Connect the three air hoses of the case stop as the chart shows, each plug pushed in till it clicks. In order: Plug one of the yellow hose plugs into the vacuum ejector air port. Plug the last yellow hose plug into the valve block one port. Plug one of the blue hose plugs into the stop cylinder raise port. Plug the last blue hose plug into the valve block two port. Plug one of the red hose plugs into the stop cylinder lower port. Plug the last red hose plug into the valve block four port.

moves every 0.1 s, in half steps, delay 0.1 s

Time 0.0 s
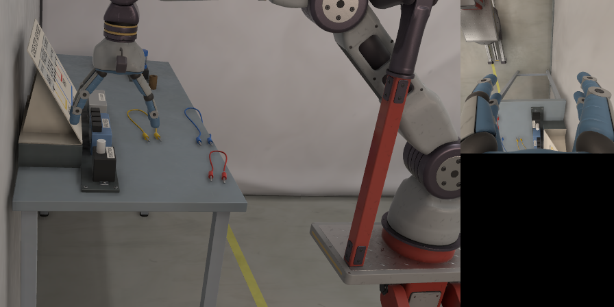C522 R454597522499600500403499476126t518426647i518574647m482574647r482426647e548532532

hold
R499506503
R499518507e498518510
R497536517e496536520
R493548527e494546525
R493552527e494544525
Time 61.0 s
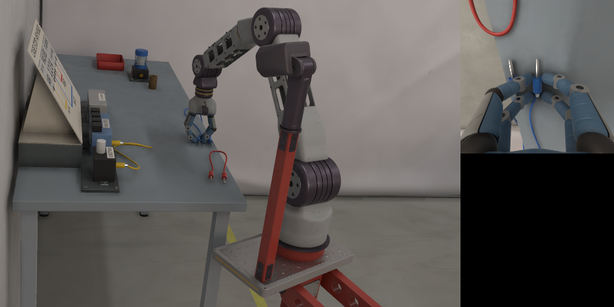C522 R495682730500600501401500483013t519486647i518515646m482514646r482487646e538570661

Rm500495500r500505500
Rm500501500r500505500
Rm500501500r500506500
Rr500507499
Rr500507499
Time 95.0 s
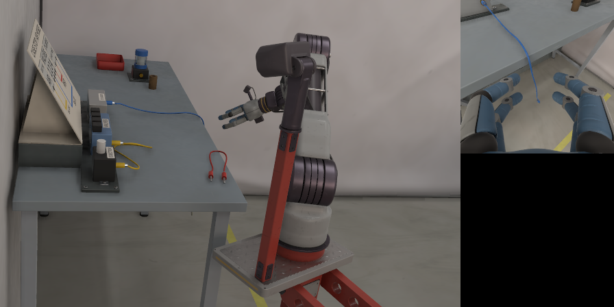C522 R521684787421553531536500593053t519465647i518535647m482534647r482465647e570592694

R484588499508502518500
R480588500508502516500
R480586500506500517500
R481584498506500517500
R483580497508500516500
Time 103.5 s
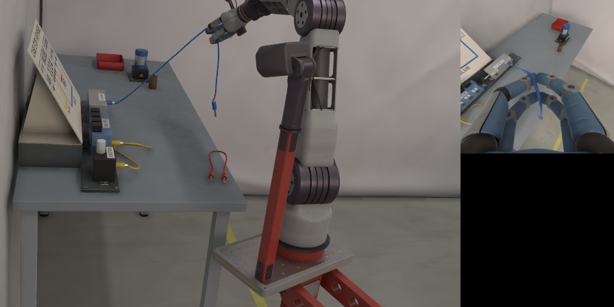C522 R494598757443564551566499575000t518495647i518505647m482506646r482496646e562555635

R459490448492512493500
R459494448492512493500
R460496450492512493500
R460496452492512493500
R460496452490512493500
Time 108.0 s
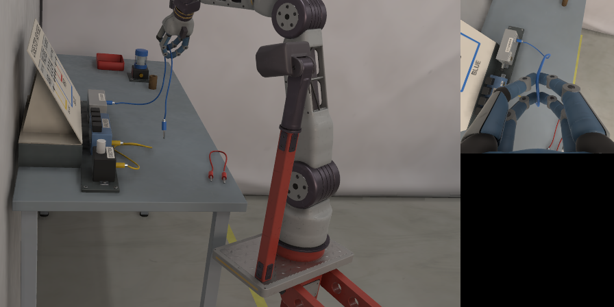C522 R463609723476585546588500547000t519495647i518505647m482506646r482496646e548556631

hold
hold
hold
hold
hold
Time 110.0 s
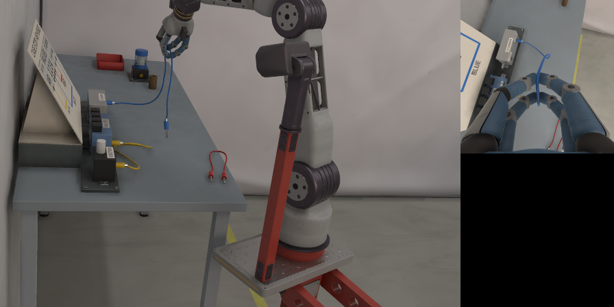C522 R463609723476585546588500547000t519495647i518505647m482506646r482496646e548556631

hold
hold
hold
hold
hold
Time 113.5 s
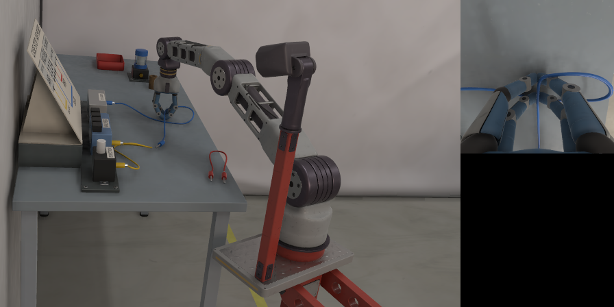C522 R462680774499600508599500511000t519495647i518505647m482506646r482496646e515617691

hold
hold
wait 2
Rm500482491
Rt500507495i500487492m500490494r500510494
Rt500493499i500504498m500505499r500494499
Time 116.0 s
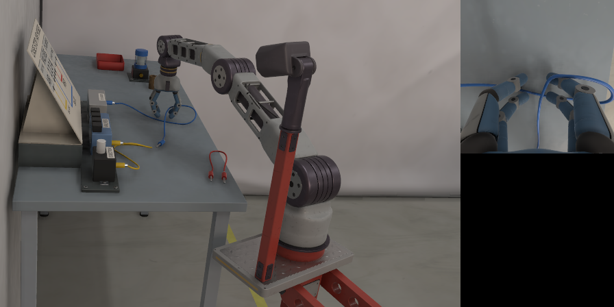C522 R462676772499600508599500511029t519477647i518523646m482523647r482477646e516612689

R503454459
R502460457
R501470464
R501478473
R502490486
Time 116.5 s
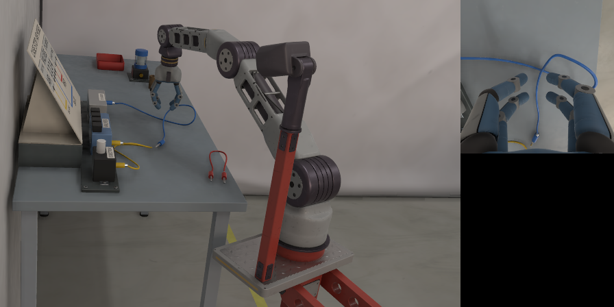C522 R462666763499600508599500511029t519477647i518523646m482523647r482477646e519598681

R502496495
R500500500
hold
hold
hold
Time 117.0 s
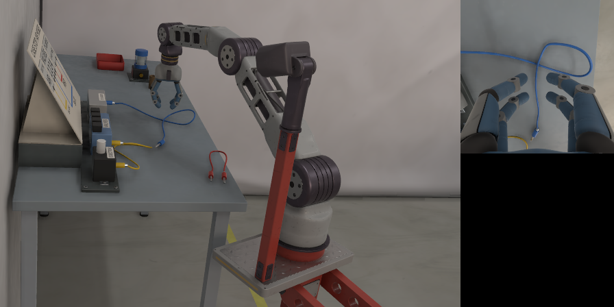C522 R462665761499600508599500511029t519477647i518523646m482523647r482477646e519597680

R502500495500488500500t500503500i500499500m500498500r500501500
R503502488500476500500t500502500
R503502479498462501500t500506498i500493498m500492498r500507498
R503504472497450499500t500502500i500499500m500498500r500501500
R505502467497440499500t500502500i500499500m500498500r500501500
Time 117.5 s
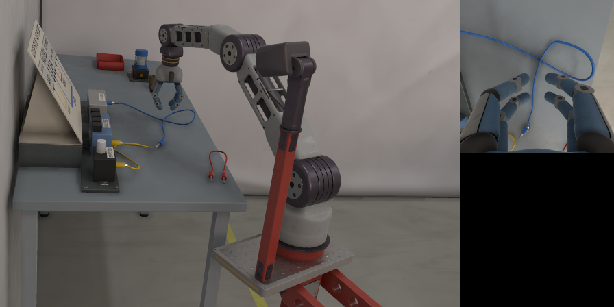C522 R463665758498600507595500532022t519481646i518519646m482519646r482481646e520594679

R505504463496432500500t500505498i500493498m500493497r500507498
R507502462497430499500t500499500i500499500m500501500r500500501
R507504462497432497500i500501501
R507504462497432497500
R505506463497430497500i500502501m500502501
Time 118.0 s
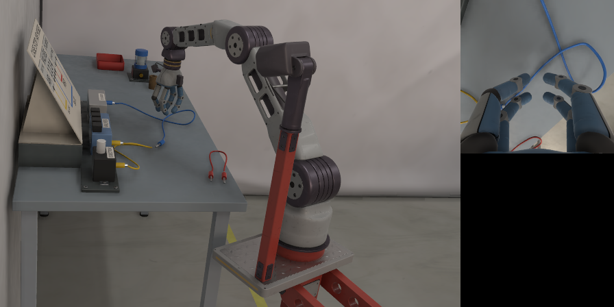C522 R465667748496600503558500582021t519482646i518518646m482518646r482481647e523587673

R505504463498430496500
R505504463498432496500
R507504462498432496500
R505504463499430498500
R505504463499430498500
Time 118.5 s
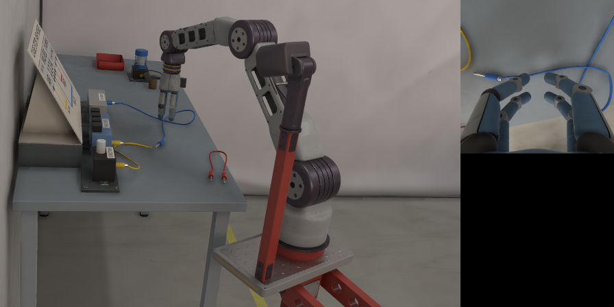C522 R466668737499600500490499599022t519481646i518519647m482519647r482481647e525580666

R507504462500432496500
R507504462501432497500
R505504463501430497500
R505504463501430497500
R505504463501432497500
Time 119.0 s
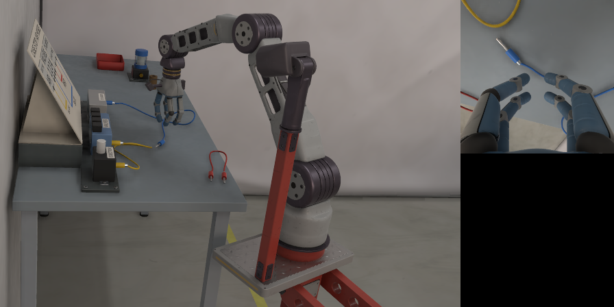C522 R467669727501600502436499577022t519481646i518519647m482519647r482481647e526576661

R507502466501440497500
R505502472501450497500
R503502479502462499500
R502502486500474500500
R501500493500486500500
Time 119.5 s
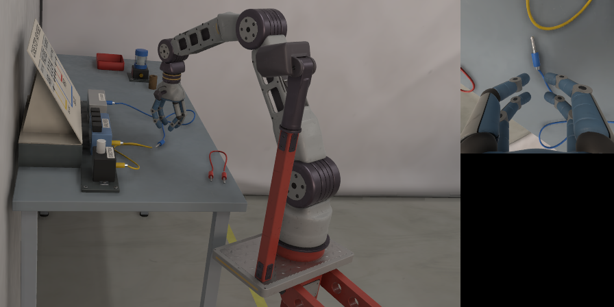C522 R469670720501600504407500538022t519481646i518519647m482519647r482481647e528571654

hold
hold
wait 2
R496512491498498501500
R490524483496494500500
R486532474494490501500
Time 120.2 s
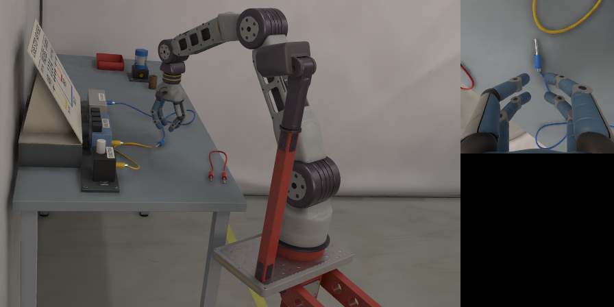C522 R468671719501600504407499536022t519481646i518519647m482519647r482481647e528571654

R487536471495490503500
R490534478496492502500
R493532490
R498526496
R499520498
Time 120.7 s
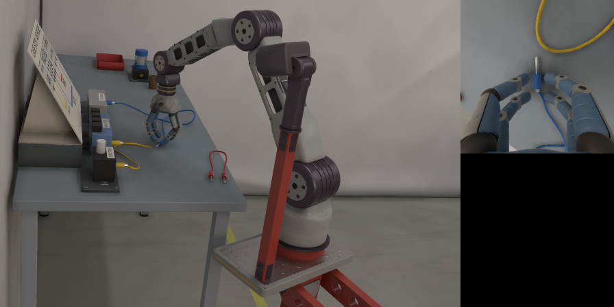C522 R465680713500600500404500529022t519481646i518519647m482519647r482481647e525573655

R500512500
R500504500
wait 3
Rt500503500i500497500m500497500r500504500
Rt500504500i500496500m500496500r500505500
Rt500505500i500495500m500495500r500505500
Rt500504500i500496500m500496500r500505500
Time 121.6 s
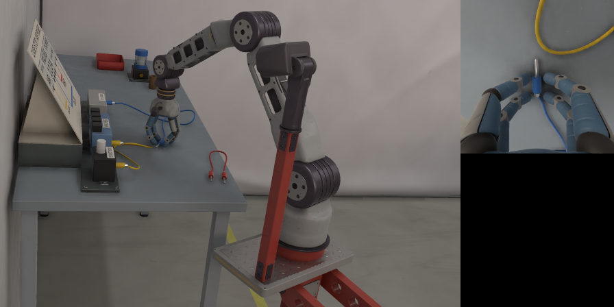C522 R465682713500600500404500529018t519483646i518517646m482517646r482483647e524574655

Rt500504500i500496500m500496500r500505500
Rt500499500i500498500m500496500r500505500
Rt500499500i500501500m500496500r500505500
Rm500495500r500505500
Rm500495500r500501500
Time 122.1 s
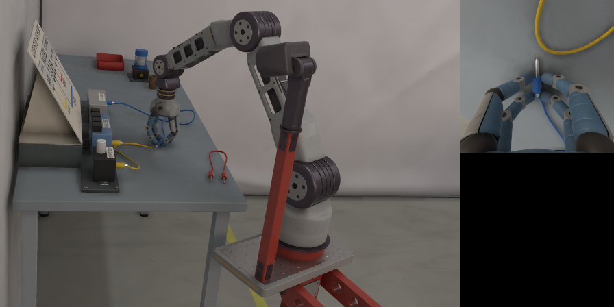C522 R465682713500600500404500529014t519485647i518515647m482512647r482489647e524574655

Rm500494500
Rm500494499r500500499
Rm500493499
Rm500493499
hold
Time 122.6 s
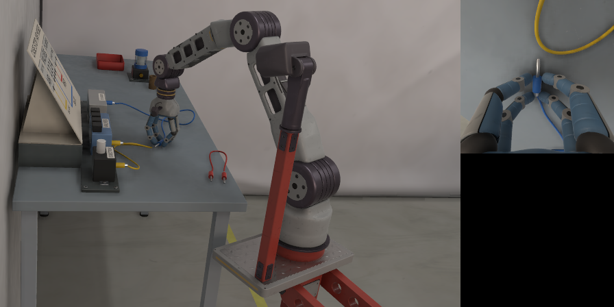C522 R465682713500600500404500529015t519485647i518516647m482509647r482487647e524573655

Rm500494500r500501500
Rm500493499
Rm500493499
Rt500507497i500490496m500489494r500512495
Rt500515494i500480491m500479488r500523489
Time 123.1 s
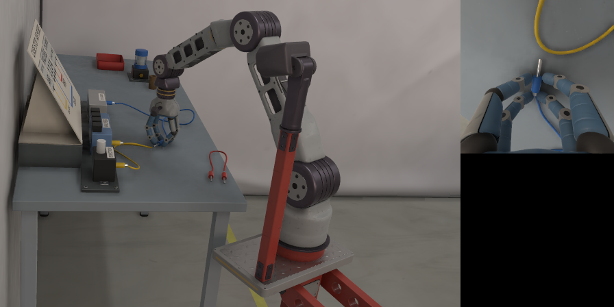C522 R465682713500600500404500529015t519485647i518516647m482505648r482485648e524573655

Rt500519491i500472486m500473482r500530484
R500494500
R500476500i500474487
R498454496498508501500
R493442490496520502500
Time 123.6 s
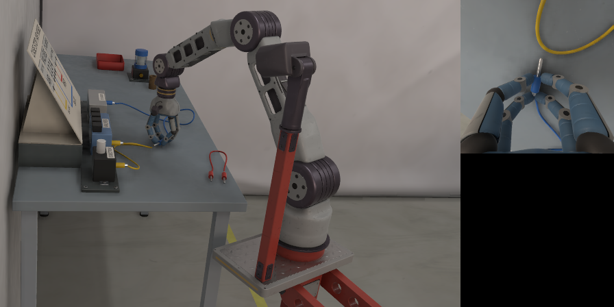C522 R465680713500600500404500529009t519488646i518513645m482503646r482487646e525573655

R489452481495532503500
R486472474493544503500
R482488471493552503500
R484492470494554505500
R484492470494554505500
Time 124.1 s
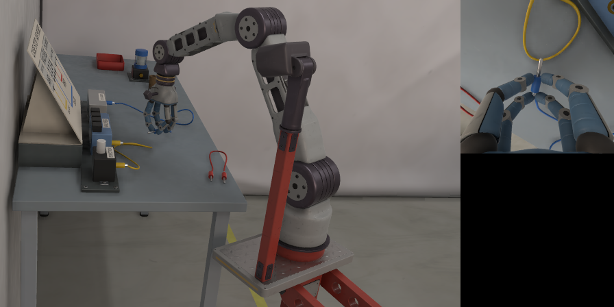C522 R462670707497600495419500558009t519488646i518513645m482503646r482487646e527570651

R484492470493554508500
R483494468493554510500
R483492468495554509500
R472502469496548506500
R458518471498538505500
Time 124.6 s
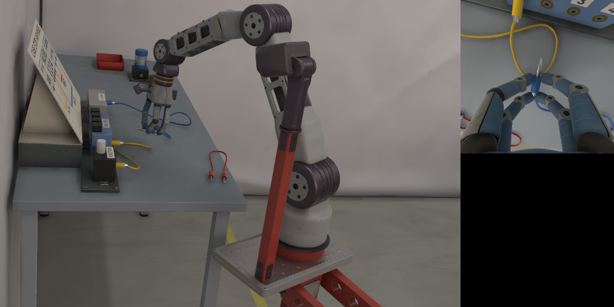C522 R457668699487599494457500590009t519488646i518513645m482503646r482487647e530566646

R454526477500524504500
R462524484499510503500
R475516494
R488508499500500500500
hold
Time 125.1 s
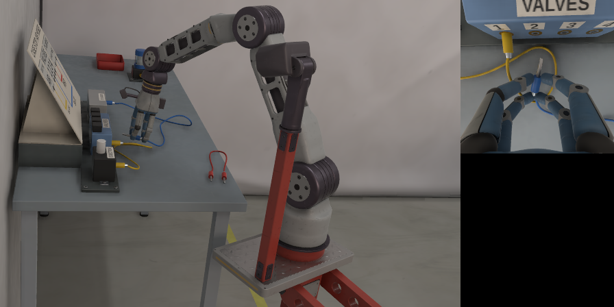C522 R447673694483598495476501597009t519488646i518513645m482503646r482487647e525569645

hold
hold
hold
R495500498501496497500
R490500498504492494500
R486500498504488489500
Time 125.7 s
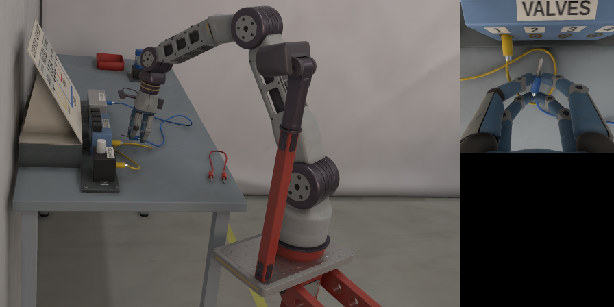C522 R446673693485599496473500596009t519488646i518513645m482503646r482487647e523569645

R483498497504486489500
R482500495504486489500
R483500497504486489500
R483500497504486489500
R483500497505488491500
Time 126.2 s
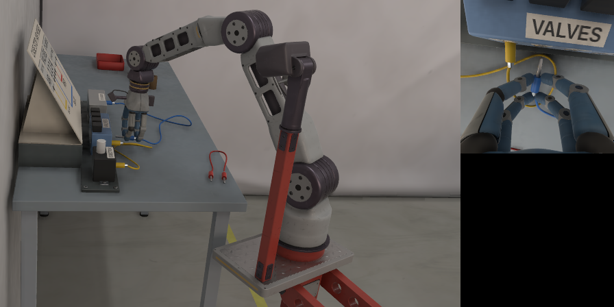C522 R442673693494600498462500593009t519488646i518513645m482503646r482487647e518572646

R483502497502492495500
R480500496501496497500
R480500496
R483500497
R490500498
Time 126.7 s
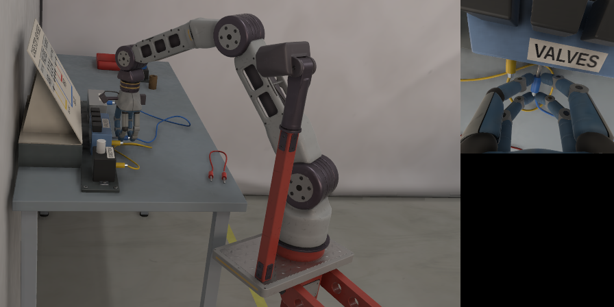C522 R438673691498600500457500590009t519488646i518513645m482503646r482487647e514576645

hold
hold
hold
R496500500500502500500
R490500498500506500500
R489500496500508500500
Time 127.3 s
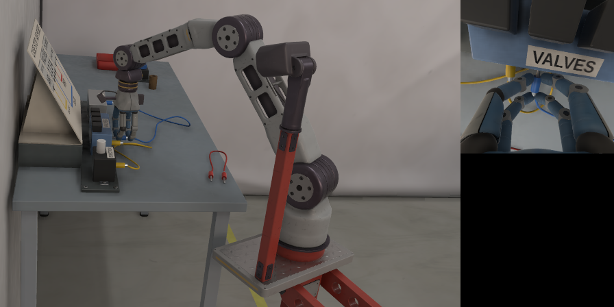C522 R436673691498600500458500591008t519488646i518513645m482503646r482487647e513576646

R489500496500508500500
R488500497500508500500
R488500497501508502500
hold
hold
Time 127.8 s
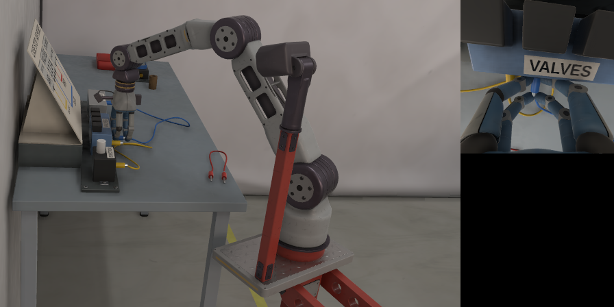C522 R435673690498600500464499593008t519487646i518512645m482503646r482487647e511577645

hold
R496500502t500516492i500479489m500478486r500526486
R498500501t500508496i500489495m500492494r500515493
R500500500t500499500i500501501m500509500r500501499
R502500499500502500500t500495501i500506502m500514501r500495500
R510500502500504496500t500495501i500506501m500515501r500494500
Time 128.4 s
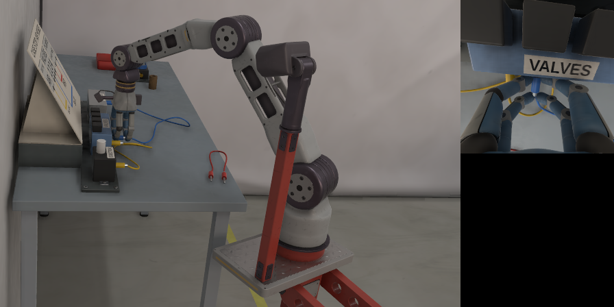C522 R435673690498600500464499593012t519486646i518514646m482507645r482487646e512577645

R522500505501508493500i500505500m500510501r500494500
R535500508502512490500i500502500m500504500r500498500
R541498508504514489500m500500501
R535498508502512490500i500499500m500499500
R525498506501508493500
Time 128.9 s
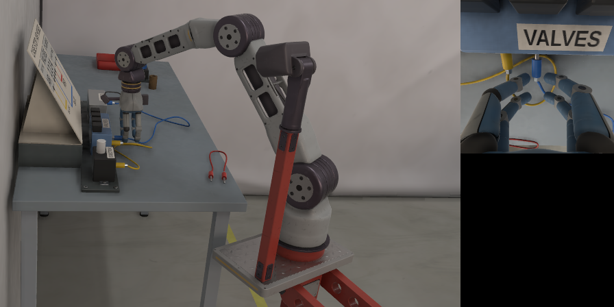C522 R443673692505600502473500596021t519482647i518519647m482519647r482482646e513576645

R514502502
R504500500502502499500
hold
R500500500
Rt500502500i500498500m500499500r500501500
Rt500506500i500495500m500495500r500505500
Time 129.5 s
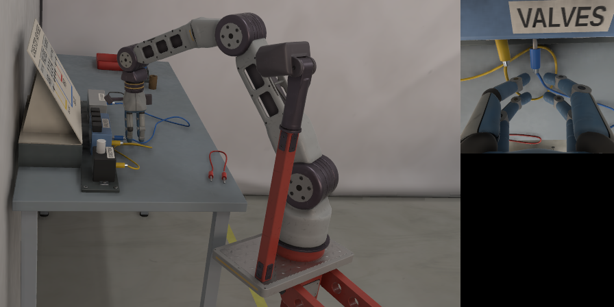C522 R445673693507600502476500597019t519482647i518518646m482518646r482482646e515575645

R497500499
Rt500506500i500495500m500495500r500505500
Rt500506500i500495500m500495500r500505500
Rt500506500i500495500m500495500r500505500
Rt500506500i500495500m500495500r500505500
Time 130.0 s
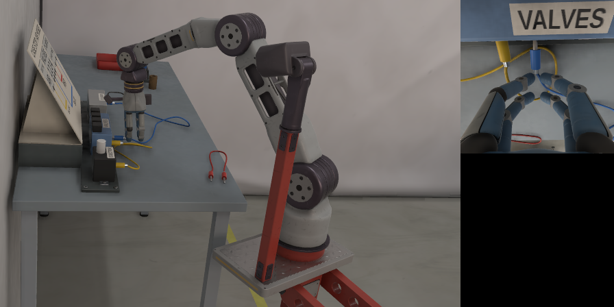C522 R445673693507600502476500597005t519491647i518512647m482511647r482488647e514575645

Rt500506500i500494500m500495500r500505500
Rt500506499i500493499m500495500r500505500
Rt500506499i500492499m500495500r500505500
Rt500503499i500496499m500494500r500506500
Ri500496498m500493499r500507499
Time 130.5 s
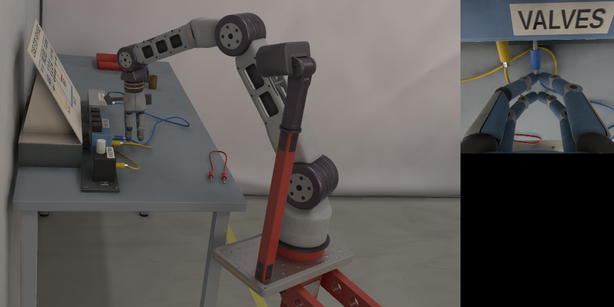C522 R445673693507600502476500597000t519495648i518510649m482507648r482493648e514575645

R498500501t500510496i500486494m500489495r500511495
R492500497t500521489i500471484m500475484r500525484
R484502494t500529482i500459473m500463473r500537473
R477500493t500530480i500457470m500461471r500539471
R472500491
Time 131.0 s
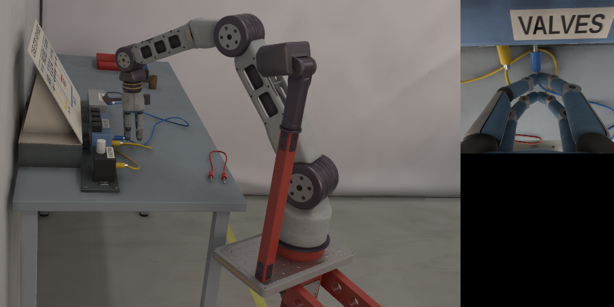C522 R443673692508600502476500597000t518499646i518507648m482505647r482495647e513576645

R466498489t501526482
R465500490
R475500494
R478500495
hold
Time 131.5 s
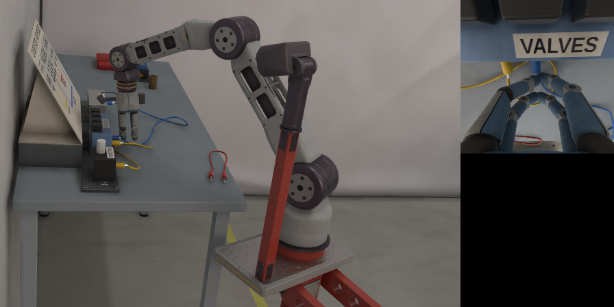C522 R440673692509600502476500597000t516499646i518508648m482505647r482495647e511578645

R482500495
R484500494
R484500494
R484500494i500458469
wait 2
R489500496t502522485i500462473m500466475r500534475
R495500498t502507494i500479487m500483489r500517489
R494500496t502488500i500502497m500506498r500494498
R494496496t502482501i500511499m500514500r500486500
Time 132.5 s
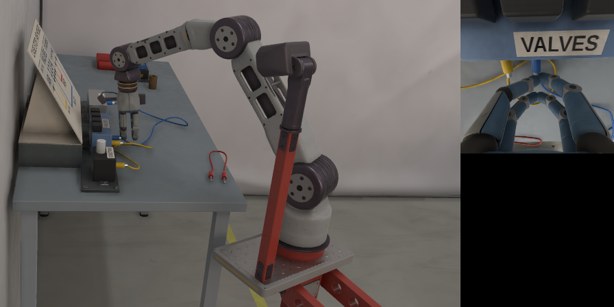C522 R441673692508600502476500597000t516498645i518508647m482505646r482495646e511577645

R494482496t502480502i500513500
R499466498t502483501i500511500
R519452502t501496500i500504500
R538450502500494500500t500502500m500502500
R569466492498476501500i500499500
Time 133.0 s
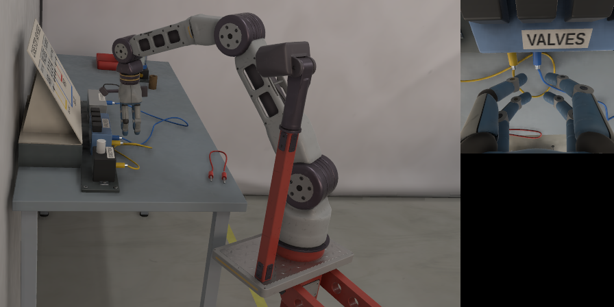C522 R443665691507600502476499597027t519477646i518520646m482518647r482481647e514575644

R594488479498456501500
R609502470498446501500t500501500
R613512464498440501500
R615514463498438501500
R615512463498438501500
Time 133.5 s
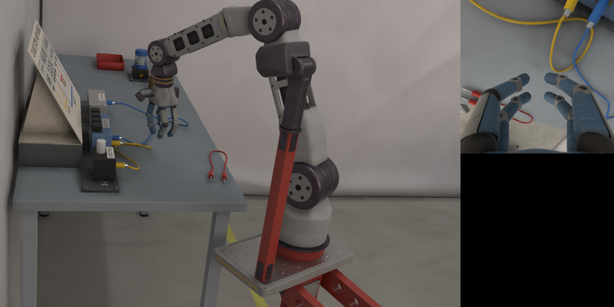C522 R469664685504600504436500577023t518481646i518520646m482519647r482481647e534561635

R613512464497438499500
R614514465497438499500
R613514464497440499500
R609512465497442499500
R596510469497448499500
